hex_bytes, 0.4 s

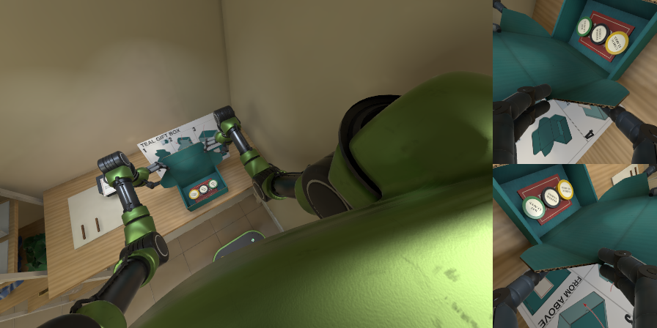R -174 780 480, -61 77 -19, -78 -63 -3, 60, tips 0 -40 146, 12 37 147, -12 38 147. L -402 780 345, 46 77 44, -40 63 -67, 60, tips 0 39 145, 12 -37 146, -12 -38 147. Base. Camera 1810, 0 89 46, 100 0 0

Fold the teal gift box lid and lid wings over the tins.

83680B8147099199758768008008008008108078008008008397ED81F8D690268486B8008008008007F3800800800800800800800
